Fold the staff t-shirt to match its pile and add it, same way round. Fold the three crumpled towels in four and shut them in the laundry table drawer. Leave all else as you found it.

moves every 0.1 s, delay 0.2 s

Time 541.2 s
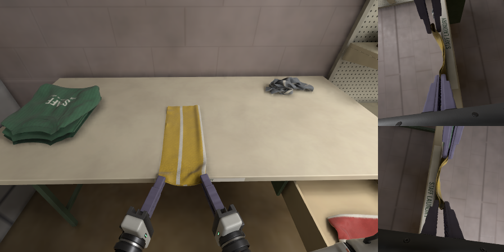C540 R511624335469497595500400497013e595586272 L478624335530497595500600504003e431612202 E500540

R500502499 L500502500
R500502499 L500502500
R500502500 L500502500
R500502500 L500502500
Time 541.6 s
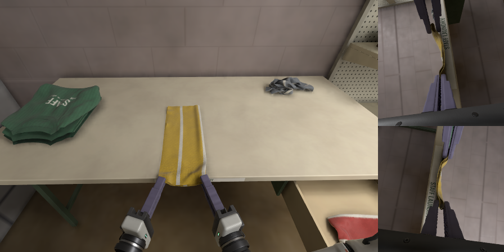C540 R511625335468497595500400497013e595586271 L478625335530497595500600504003e431612202 E500540

R500502500 L500502500
R500502500 L500502500
hold
hold
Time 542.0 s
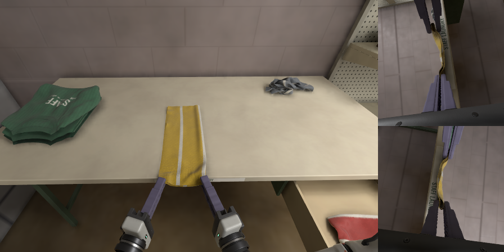C540 R511626335468497595500400497013e595586271 L478626335530497595500600504003e431612202 E500540

hold
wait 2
R500493501497499500500 L500494501497507500500
R500487501494498500500 L500487501494514500500
R500484501493497499500e514481506 L500484500493516499500
